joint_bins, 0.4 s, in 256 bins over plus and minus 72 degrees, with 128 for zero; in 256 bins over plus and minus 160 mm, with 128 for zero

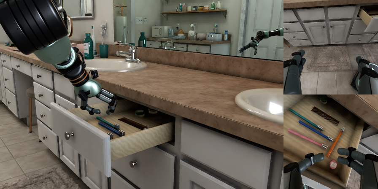R joints -38 34 117 -6 -60 129, 320 -437 116, 42 -37 -83, -24 -93 29, 29, tips 0 -24 129, 12 23 130, -12 23 131. L joints -15 38 95 82 -46 21, 473 307 160, 56 -54 -63, -74 -67 -8, 126, tips 0 75 145, 12 -74 147, -12 -74 147. Torso joints 773. Camera -545 -671 407, 96 12 -25, 12 -99 0

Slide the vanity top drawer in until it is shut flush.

113 92 139 100 136 91 59 128 128 128 128 128 128 128 128 128 128 128 128 128 128 128 255 128 128 128 128 128 128 128 128 128 128
